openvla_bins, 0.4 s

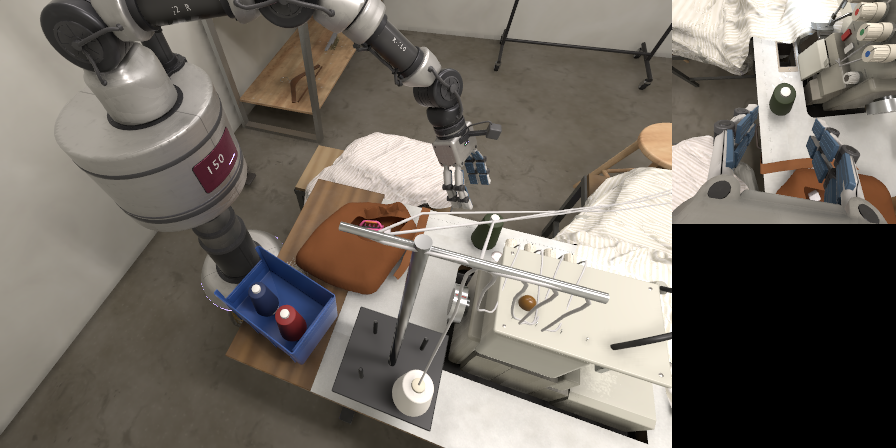R 318 -81 799, 46 73 51, -63 67 -40, 79. Camera 810, -8 -56 -83

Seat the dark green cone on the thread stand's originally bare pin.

144 137 123 106 136 98 168
